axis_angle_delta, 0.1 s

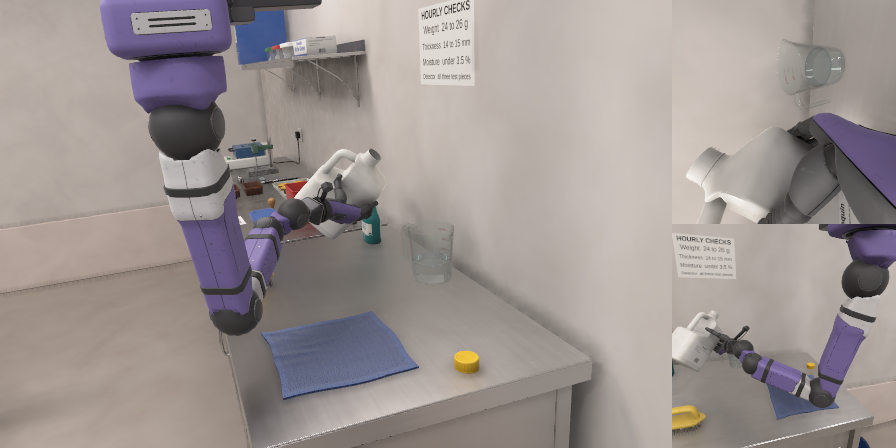R 419 427 247, 58 72 38, 68 -17 -71, 93, tips 8 -9 121, 22 109 117, 5 110 121, -13 112 115, -28 105 96. Base. Camera -23 -895 579, 26 92 -29, 95 -30 -8

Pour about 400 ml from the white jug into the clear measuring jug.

position: -2.0 -0.1 0.3; rotation: -0.44 -0.75 0.50 8.0; gripper: 8.9; thumb: 1.3 5.2 -0.3; index: -0.2 -3.0 0.6; middle: 0.0 -2.2 0.2; ring: 0.0 -0.4 0.2; little: -0.2 -0.4 0.3
